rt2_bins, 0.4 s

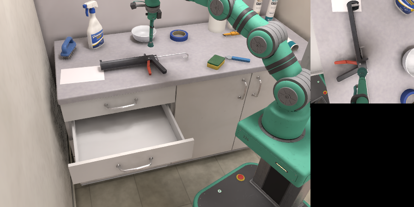R 171 -751 935, -4 -13 -99, -30 -94 13, 40. Camera 925 407 1713, -43 -63 -65, -83 56 1

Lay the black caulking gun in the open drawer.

0 127 124 94 129 128 128 0
